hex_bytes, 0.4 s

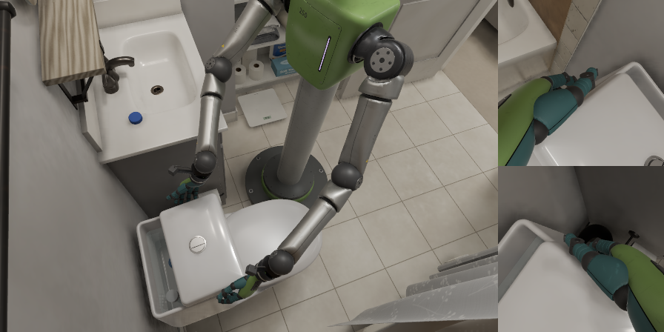R -194 1057 391, -6 66 -75, -53 62 58, 16, tips 69 88 87, 30 116 117, 5 123 124, -18 109 122, -43 98 103. L -41 1056 150, -73 58 37, 12 -43 90, 8, tips 69 -87 86, 30 -116 118, 5 -105 131, -16 -98 124, -43 -99 102. Camera 1364, 3 88 47, 100 -3 0

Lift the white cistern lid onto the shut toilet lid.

9C08E38F191E8CF822D408008008008008008008008008007F98347EC8008008008E87368BC7438A66F8D2A80080080080080080080074D7B87D87377B7800800800
